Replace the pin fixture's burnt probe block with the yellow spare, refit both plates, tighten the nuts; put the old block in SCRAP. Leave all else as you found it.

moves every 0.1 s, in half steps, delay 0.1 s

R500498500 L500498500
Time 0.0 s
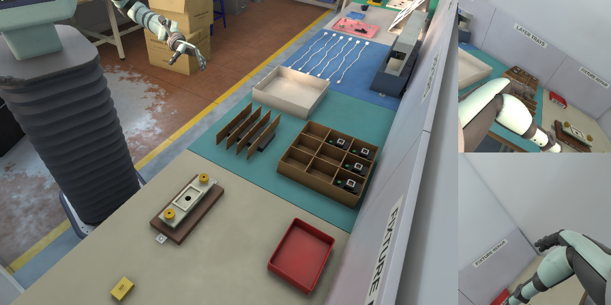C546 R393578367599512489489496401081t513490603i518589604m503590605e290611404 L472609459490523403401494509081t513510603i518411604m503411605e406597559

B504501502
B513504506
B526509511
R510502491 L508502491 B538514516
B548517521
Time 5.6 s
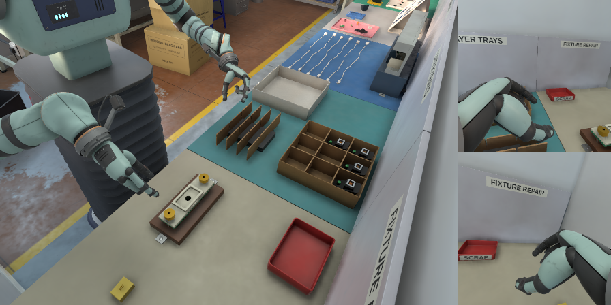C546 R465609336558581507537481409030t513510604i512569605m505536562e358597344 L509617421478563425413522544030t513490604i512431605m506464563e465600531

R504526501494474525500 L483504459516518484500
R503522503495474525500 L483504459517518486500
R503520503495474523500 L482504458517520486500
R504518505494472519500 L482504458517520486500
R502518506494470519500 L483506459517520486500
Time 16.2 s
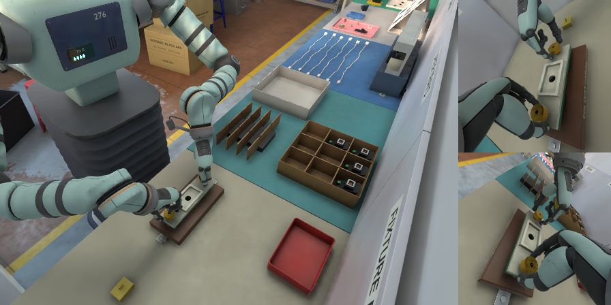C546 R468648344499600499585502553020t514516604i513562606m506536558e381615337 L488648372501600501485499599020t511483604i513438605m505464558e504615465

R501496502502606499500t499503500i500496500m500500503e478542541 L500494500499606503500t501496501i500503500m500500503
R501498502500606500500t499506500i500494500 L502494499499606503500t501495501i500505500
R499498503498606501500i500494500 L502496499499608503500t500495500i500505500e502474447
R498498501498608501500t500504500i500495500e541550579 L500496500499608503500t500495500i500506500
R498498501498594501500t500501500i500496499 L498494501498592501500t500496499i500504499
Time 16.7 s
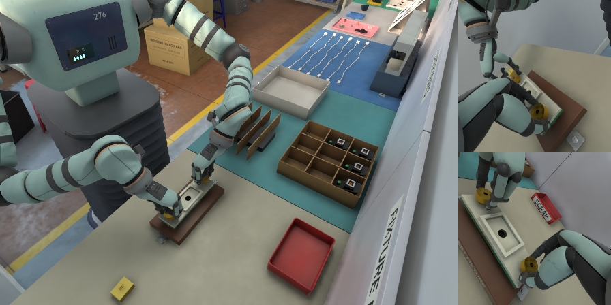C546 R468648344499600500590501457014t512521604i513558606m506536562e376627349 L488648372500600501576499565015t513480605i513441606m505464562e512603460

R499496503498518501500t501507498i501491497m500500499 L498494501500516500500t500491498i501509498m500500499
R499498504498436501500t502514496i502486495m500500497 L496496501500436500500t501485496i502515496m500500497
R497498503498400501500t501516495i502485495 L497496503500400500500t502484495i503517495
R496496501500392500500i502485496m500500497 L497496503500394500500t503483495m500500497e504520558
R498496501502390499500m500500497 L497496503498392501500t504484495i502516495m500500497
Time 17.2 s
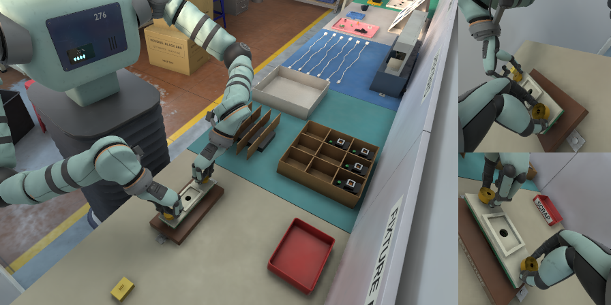C546 R468648344499600499598501480011t513523604i512556605m506536559e376626348 L488648372500600501558499582011t511477604i513443605m505464559e512603460

R498496501502392499500e516452453 L495496504498392501500
R498496501502392499500t500514496i503484495m500500497 L494496502498392501500t505484496m500500497e465548503
R500496500500390500500 L494496500497392499500
R500496500500392500500e574462482 L496496499497390499500
R498496501502392499500t500511497i502488496m500500498 L496496499497390499500t504488497i502512497m500500498
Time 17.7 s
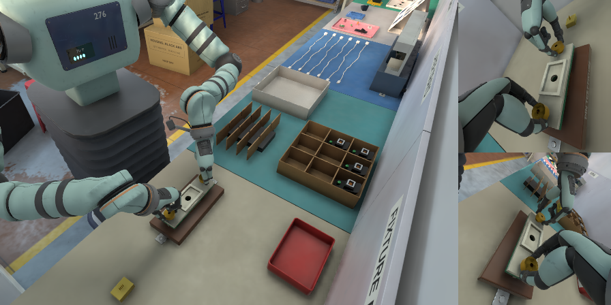C546 R468648344500600499569501573011t513522604i513555605m506536555e381613336 L488648372500600501462499593011t511477604i512444605m506464556e506613464

R499496503502392499500t500504499i500496499m499500500 L496496499497390499500t501496499i500504499m500499500
R501496502500406500500t500499500i499501500m500500501 L496496499499406498500t500500499i500499500m500500501
R500496500500482500500i500502500 L496496499499482498500t500501500i500498500
R498496501499562503500t499499500i500502500 L496496501497560499500t501501500i500498500
R499496503499600503500t499498500i500502500e423542502 L499494503497598499500t501501500i500498500
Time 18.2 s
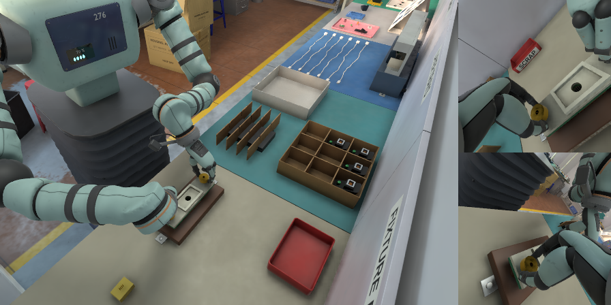C546 R468648343500600500520500598014t514521604i513558605m506536556e397605335 L488648372500600501419499559015t510480604i512441605m506464556e487625454

R501496502500608500500t500495500i500505500m500500501 L499494503498606501500t501504500i500496500m500500501
R498496501499608498500t500495500i500505500m500500504 L501496502499608503500t501504500m500500504
R498498501499606498500t500497500i500503500m500500505e439536520 L501494502499608503500t502504500m500500505
R499498503500606500500 L500494500499608503500
R499498503500606500500t500503500i500497500m499500503e478540537 L500494500499606503500t501496500i500503500m500500503
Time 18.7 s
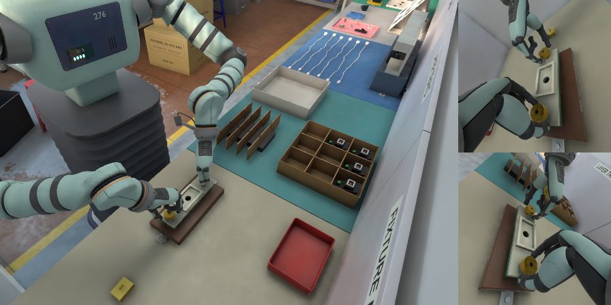C546 R468648343499600499594501535021t513516604i513563605m506536560e377615336 L488648372501600502506498600020t512484604i512437605m506464560e510608465

R501498502500606500500t500505500i500495500 L500494500499606503500t501495500i501505500
R501498502500608500500i500495500 L500494500499606503500i500505500e497482451
R499498503498608501500t500504500i500495500e541552575 L500496500499606503500t500496500i500505500
R498498501498592501500t500503500i500495500 L498496501499594503500t500496500i500500499
R498496501498518501500i500496499 L496494501498518501500t500497499i501504499
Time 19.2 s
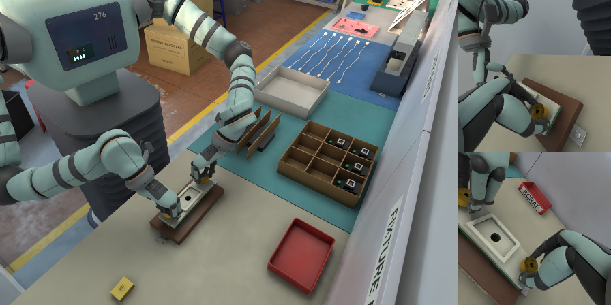C546 R468647344500600501581501441015t513520604i513558606m505536562e378627350 L488648372500600501587499550013t513479604i512442606m506464562e512599455

R499498503496438501500t500508498i501491497m500501498 L496496501500436500500t501492498i502510498m500500498
R497498503498400501500t500514496i502486495m501500497 L496496501500400500500t501486496i502516496m500500497
R496498501500390500500t500515496i502486496 L498496501498394501500t502486496e510512556
R498496501500390500500t501514496i503484495m500500497e494448443 L497496503498394501500t502485496i501515496m500500497
R498496501500392500500 L497496503498392501500m500500497
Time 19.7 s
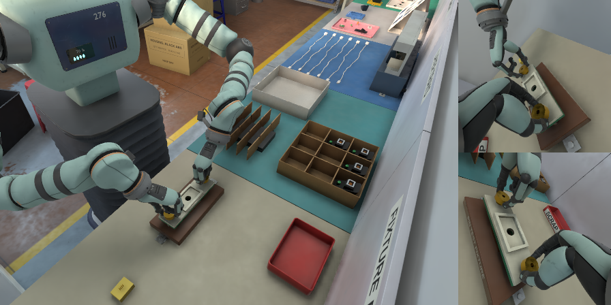C546 R468648344499600499600501500011t513522604i513557605m506536559e374621341 L488648372500600501540499592011t512477604i513444605m506464559e514600463

R499496498500392500500m500500497 L498496501498392501500t503485496
R500496500502392499500e558462479 L498496501500392500500m500500497e456558481
R498496501502390499500m500500497 L498496501499392498500
R498496501500390500500t500511497i501488497 L498498501499392498500t502489497i502511497
R501496502500392500500t500504499i500496499m500500501 L496498501499392498500t501496499i501504499m500500501
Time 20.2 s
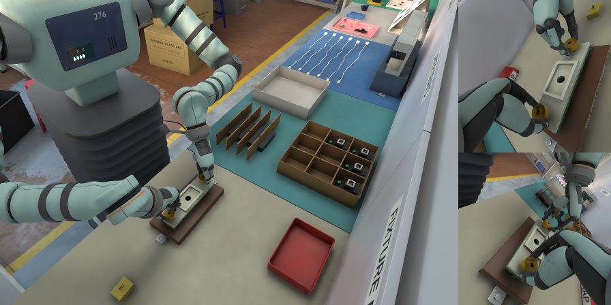C546 R468648344500600499553501585011t513522604i514556605m505536555e384610333 L488647372499600500444499583011t512477604i512444605m506464555e506612462

R501496502500400500500t500499500i500501500 L496496501501400497500t500501500i500499500
R501494502500436500500t500499500i500501500 L496496501501438497500t500501500i500498500
Rt500498500i501502500 L497498503501478497500t500501500i499498500
R499496503t499498500i500502500 Lt501502500i500498500
Rt499497500 Lt501505500i500496500m500500501
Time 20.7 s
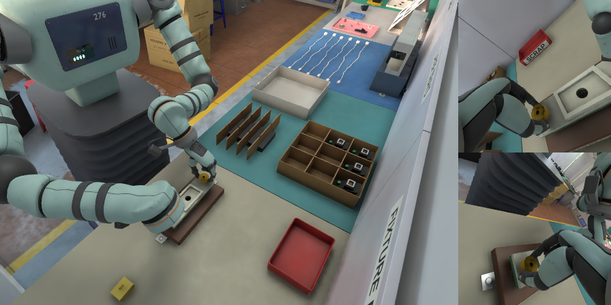C546 R468647343501600500497500600015t514520604i514559605m506536556e401602334 L488647372500600500407500538014t512479604i512441605m506464556e486624451

Ri500501500 Li500495500m500500504
Rm500500501 Li500497500m500500505
Ri500501500m500500503
R499498503500532500500t499499500i499502500m500500504 L498496501500532500500
R499496503500576500500m500500504e439534495 L498496501500576500500m499500501
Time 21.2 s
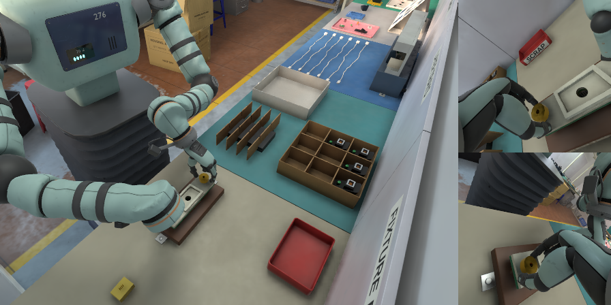C546 R468647344501600499500501600018t513518604i514561605m506536558e401602334 L488647372500600500409500541021t513484604i512437605m506464561e486625451

R499496503500600500500t499499500m500500503 L499496503500602500500
R499498503500606500500 L499496504499610503500m500500501
R498498501500606500500e425536508 L501496504499612503500
R498498501502606499500 L501496504499610503500
R498498501501606497500 L501496502501610502500
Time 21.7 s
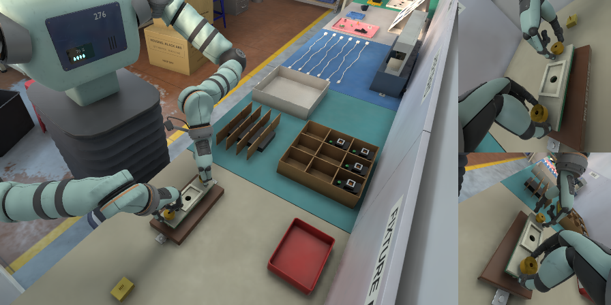C546 R468647344499600499581501558020t513517604i513562605m505536562e381611333 L488648372501600501481499598021t513484604i512437605m505464562e509609463

R499498503499606498500m500500501e469538529 L502496499499608503500t500499500i500501500
R499498503500606500500t500504500i500496500 L502494499499608503500t500495500i500505500
R501498502500606500500 L503494501499608503500e496484455
R500496500498606501500i500496500 L500494500499608503500i500505500
R498498501498604501500t500503500i500496500e554554581 L497494499499606503500t500496500i500505500
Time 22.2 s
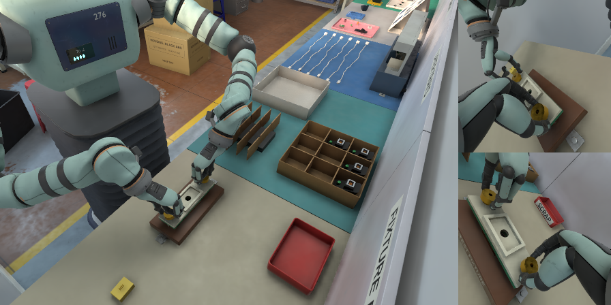C546 R468647344500600501593501463015t513520604i513559605m506536563e374621342 L488648372501600501574499568016t513480604i512441605m506464562e515597460

R498498501498544501500t500503500i500496500 L498494501498544501500i500501500
R499498503499458503500i500496499m500500499 L499496503500456500500i501505499
R499498503499408503500t501510498i501491498m500500498 L499498503502404499500t501491498i502511497m500500498
R496496501498394501500t501516496i502486496m500500497 L497498503500390500500t502486496i503518495m500500497
R497496499500392500500t501514496m500500497 L497496503498390501500t503485496i502516495e509510546
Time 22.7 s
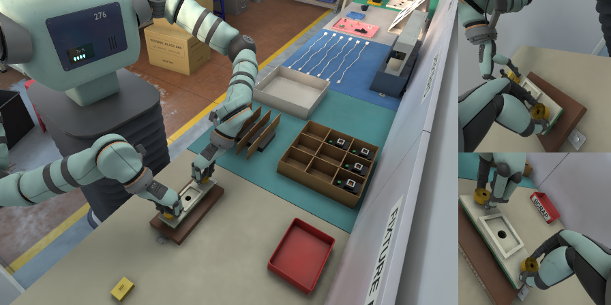C546 R468648344499600500597501474012t513522604i513556605m506536561e375622343 L488648372501600501564499577012t512478604i513443605m506464561e515596458

R498496501502392499500t500515496i502484495m500500497 L497496503498390501500t503484496i502516495m500500497
R500496500502392499500m500500497 L496496501498388501500m500500497
R499496498500390500500 L496496501497388499500
R500496500500390500500m500500497e569470492 L496496501497388499500m500500497
R500496500502392499500t499513496i503486496m500500498 L498496501497388499500t504487496i501515496
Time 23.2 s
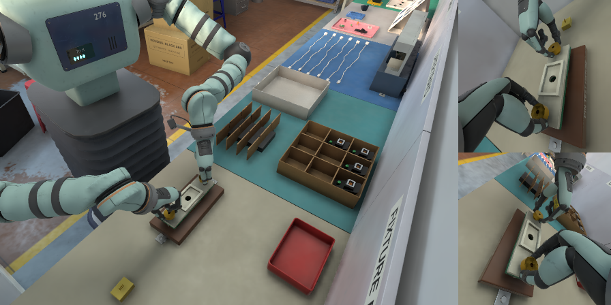C546 R468648344499600499573502568011t514523604i512556605m506536557e379609332 L488648372500600501467499594011t511477604i514444605m506464557e513603463

R500496500502392499500t499506499i501494499m500500499 L497494499497388499500t502494499i500507499m500500499
R501496502502394499500t500499500i500501500m500500502 L497494499499390498500t499500500i500499500m500500502
R501496502500454500500m500500502 L498496501499454498500t500501500m500500502
R501496502500540500500t500498500i500502500 L496496501499542498500i500497500
R499496503500590500500t500498500i500502500 L497496503497594499500t500501500i500497500
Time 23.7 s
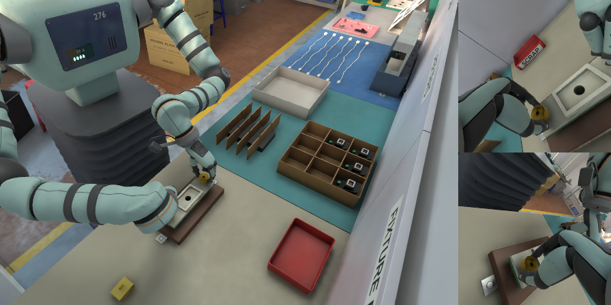C546 R468648343500600500517500599013t514521604i512558605m506536557e397602333 L488647372499600501415499552014t511480605i514443605m506464557e496617451

R499496503500604500500t500496500i500503500e417536498 L499496504498610501500t500503500i500496500
R499496503500606500500t500496500i500503500 L499496504498612501500t500505500i500496500m500500502
R498496501500606500500m500500501e435528508 L499496503499612503500t501504500m500500504
R498498501500606500500t499498500m500500503 L498496501499612503500i499499500
R501498502499606498500t499502500i500499500m499500505 L500494500499610503500t501497500i499501500m500500503
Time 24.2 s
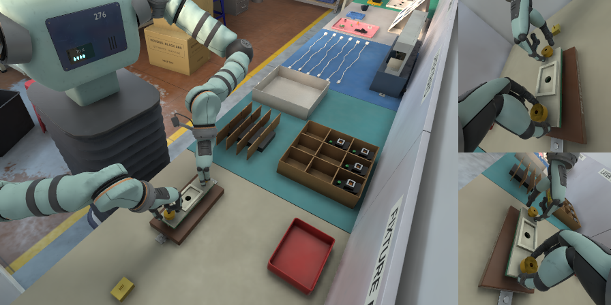C546 R468647344499600499591501541020t514517604i513562605m506536558e377610332 L488648372501600502500498600021t512484605i513438606m506464560e514601463

R500498500499606498500t499505500i500495500e493544536 L502494499499610503500t501493500i499505500
R498498501500606500500 L502494499497610503500t501494500i500506500
R498498501500608500500t499505500i500495500 L499494498497610503500t500495500i500506500
R501498502498606501500t500501500i500499500 L497494499499608503500t500497499i500504499
R498498501498544501500t501506499i501494499m500500499 L496494501499544503500t500491498i501510498m500499499
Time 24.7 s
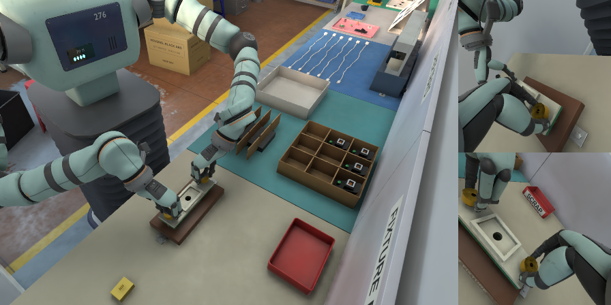C546 R468647344500600501584500445014t512520605i513558606m505536562e376622342 L488648372500600500586499551014t513479605i512441606m506464562e516593455

R499498503498456501500t502512497i502488497m501500498 L497496503500454500500t501486496i502515495m500500497
R499496503498406501500t501516495i502484495m501500497 L497498505501404497500t501487497i502512497
R496496501498394501500 L499496503499392498500t502489497m500500497e520494556
R497496499498392501500t499515496i502484495m500500497e488446451 L497496503500390500500t502487496i502513496m500500497
R499496496500392500500 L495498504499390503500t503486496i502515496
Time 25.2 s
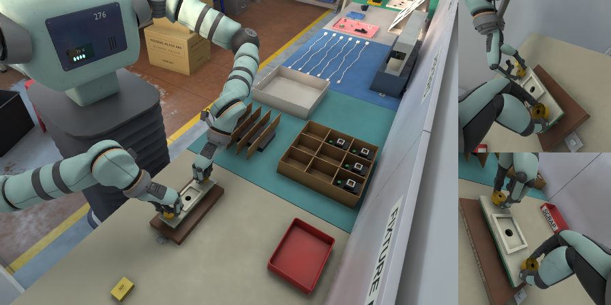C546 R468648344499600499600501494010t515523604i513556605m506536559e373616336 L488647372501600502547498588011t512477604i513443605m506464558e518592460

R499496496500392500500m500500497 L494498502496388501500i502515495m500500497
R499496498500392500500m500500497e554470485 L496496501497388499500
R501496497502392499500 L497496499497388499500m500500497
R501496497502392499500t498513496i501486496m500500498 L497496499497388499500t503488496i502514496
R502496499500392500500t499506499i501494499m499500500 L497494499497388499500t501494499i501506499m500500499
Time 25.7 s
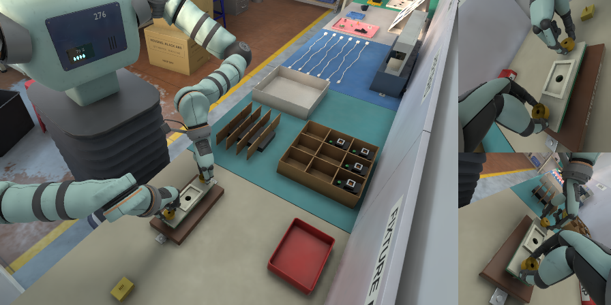C546 R468648344500600499559501581011t515523604i513556605m506536555e382606330 L488647372499600501448499585011t512477604i513444605m506464554e513602460

R502496499500392500500t499500500i500501500m500500501 L497494499499390498500t500499500i500499500m500500502
R502494499500454500500t500499500 L497496499499454498500t500500499i500498500m500500502
R503496501500540500500t499498500i500501500 L496496499497544499500t501500500i500497500
R501496502500590500500t499498500i500501500 L497496503497594499500t501501500i500497500
R499496503500604500500t499496500i500503500e417532496 L499496504497610499500t501502500i500496500
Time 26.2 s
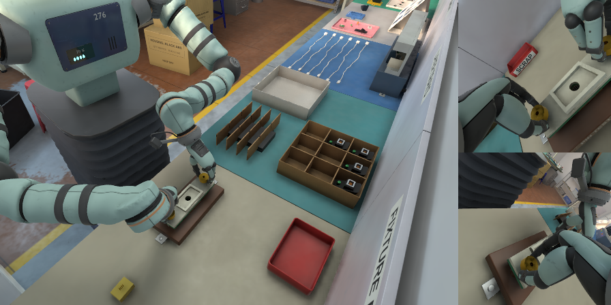C546 R468647343500600499534501594014t515521604i513559605m506536556e393602331 L488647372499600501425499567015t511480604i513441605m506464556e504610452

R499496503500608500500 L499494503498612501500t500503500
R498496501500608500500t499497500m500500502 L497496503499612503500
R498498501499606498500t499498500m500500504e451526512 L499496503499612503500t500502500m500500503
R501498502499606498500t498502500i499499500m500500506 L501494502499612503500t501499500m499500507
R501498502500606500500t498506500i499495500 L502494499499610503500t501495500i500504500
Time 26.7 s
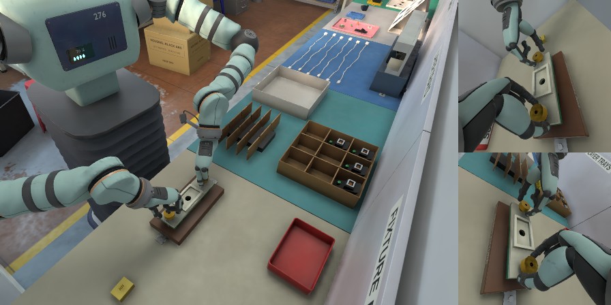C546 R468647344499600499598501522019t514517604i513562606m506536559e374608331 L488648373501600502520498598019t511482604i513438605m506464557e518593463

R498498501500606500500t499505500 L503494497499608503500
R498498501500608500500t500505500i500494500e534560558 L499494498497610503500
R500498500498606501500t501504499i501494499 L496494499497608503500t500497500i500504500
R500496500496544501500t501510497i502489497m500500498 L496494501498544501500t500499500i500501500
R499496503496456501500t502516495i503485495m500500497 L496496501500456500500t501493498i501507498m500500499
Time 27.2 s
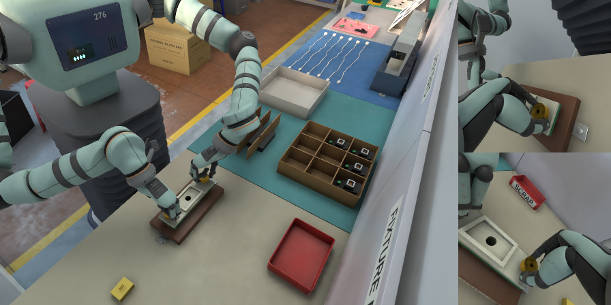C546 R468647344500600501575501434012t512521605i513557606m506536562e379622343 L488647372500600500592500539014t513479605i513441605m505464562e515590451

R497498503498406501500i502486495 L497498503502404499500t502486496i502513497m500500497
R496496501500394500500t501517495i502486495m500500497 L497496503500390500500t503484495i502514496e523482551
R498496501500394500500i501485495m500500497 L493496504498392501500t503484496m500500497e509506541
R500496500500396500500t501515496 L491496505498394501500i502513497m500500497e493540530
R500496500500396500500m500500497 L492496502498394501500t505485496e480556511
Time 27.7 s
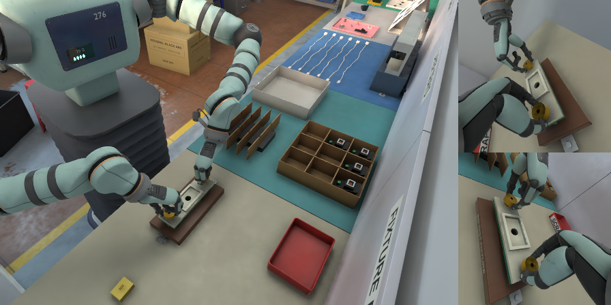C546 R468648344499600499599501513011t513523604i512556605m506536558e373610332 L488647372501600502529498596011t510477604i513443605m505464559e519588461

R499494498502392499500 L496496499498390501500i501514496m500500497
R499496498502392499500e569482499 L496496499497388499500
R500496500502392499500i502486496m500500498 L496496499497388499500t507486496i501513496m500500498
R500496500502390499500t499507498i501493498m500500499 L495494497497388499500t503493499i501506499m501500500
R501496502500390500500t499500500i501500500m500500501 L495494497499388498500t499500500i501499500m500500501
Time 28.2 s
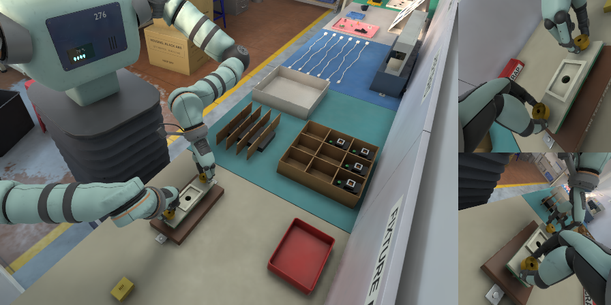C546 R468647344500600499543501590011t514523604i512556605m506536555e386603329 L488647373499600501433499574011t511477604i513444605m505464555e511603457

R501494502500418500500t499499500i500501500 L497494497499416496500t499500500
R501494502500462500500t499498500i500502500 L497496497499462496500t500501499i501498500
R499496503500490500500t500498500i500502500 Lt501501499i501497500
Rt500497500i500503500 Lt501502499i501496500
R499496503t500496500i500503500 Lt500502500i500498500
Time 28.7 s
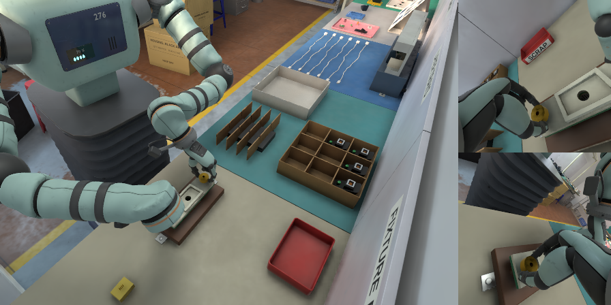C546 R468647343500600500498500600015t514520604i512559605m506536556e400598331 L488647372500600500406500534016t509480604i514441605m505464556e498613447

Rm500500502 L499496503
R499496503500510500500t499497500m500500504 L499496503500510500500t501503501i499499501m500500503
R499498503500548500500i500501500m500500505 L499496503500548500500t503502501m500500504
R499498503500584500500 L499498503500584500500i499499500m500500505
R498496501500600500500m499500503 L499498503500602500500e573438556
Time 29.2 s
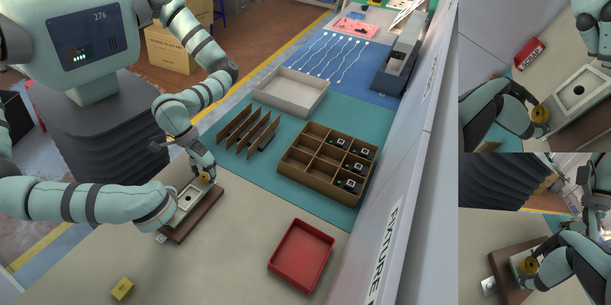C546 R468647344500600499522501598020t513516604i512562605m506536560e396599330 L488647372500600500417500556020t511484604i514438606m505464559e502611450

R498496501500604500500 L499496503499606503500i499499500
R499496503499604498500e426522499 L499494503499606503500t501500500
R499498503499604498500m500501501 L499496503499606503500
R499496503501604497500 L501498504501606502500
R499496503502604499500t500503500i500497500e476532518 L503496501499604503500t500496500i500505500
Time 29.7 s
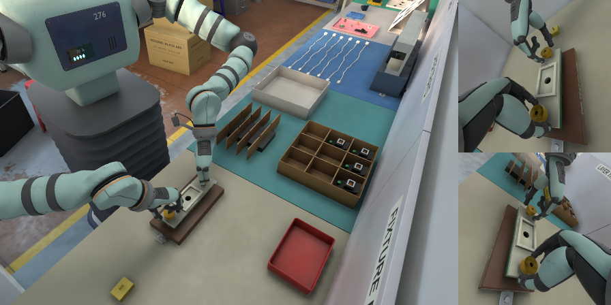C546 R468647344499600499593501537021t513516604i512563605m505536562e376605328 L487648372500600502501498600021t513484605i513437606m505464562e517595462

R501498502500602500500t500505500i500496500 L504494499499602503500t500494500i500507500
R500498500498604501500i500496500 L502494499498604501500
R498498501498604501500t500504500i500496500 L500494500499604503500t500495500i500505500
R498496501497586499500t500504500i500496500 L498494501499586503500t500496499i501506498
R499496503497512499500t500501500i500499500 L496494501499512503500t501491497i502513496m500500498
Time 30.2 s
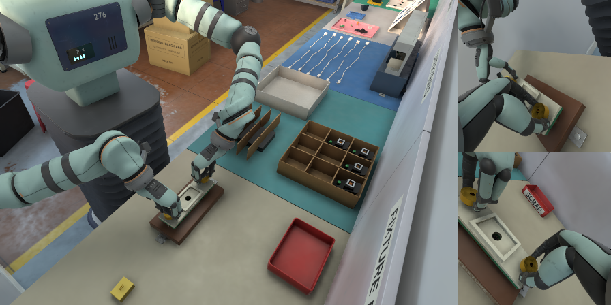C546 R468647344500600501584501445015t513520604i513559605m505537563e376616336 L488647372500600501582499557013t513478605i512441606m505464562e518588455

R499498503498436501500t500506498i501493498m500500499 L496496501500438500500t501485495i502517494m500500497
R498498501499404503500t500512497i502487497m500500497 L499496503499408498500i502515495
R497496499500398500500t500515496i502485496 L497496503500402500500t502485496i502515496m500500497e516484535
R499496498502398499500m500500497e498454469 L497496503498402501500m500500497
R499496498500398500500t500515496i502485496m500500497 L497496503498402501500
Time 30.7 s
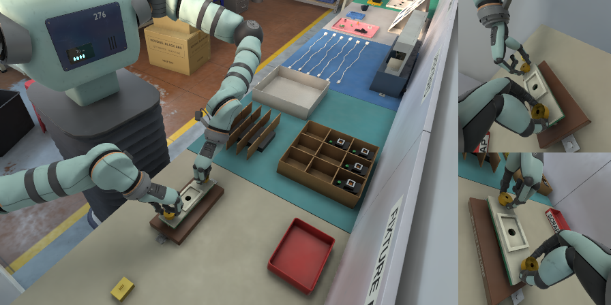C546 R468647344499600500600501505011t514523604i513557605m505537560e373608330 L488647372501600502536498593011t512477604i513444605m505464558e520585460

R500496500500398500500 L497494503498400501500m500500497
R500496500502398499500m500500497 L496494501498400501500
R500496500502398499500 L496496501497400499500
R500496500500398500500t499511497i502489497 L496494501497400499500t502490497i501512497m500500499
R501496502500398500500t499503499i500497499m500500501 L496494501497400499500t500497499i500503499m500500501
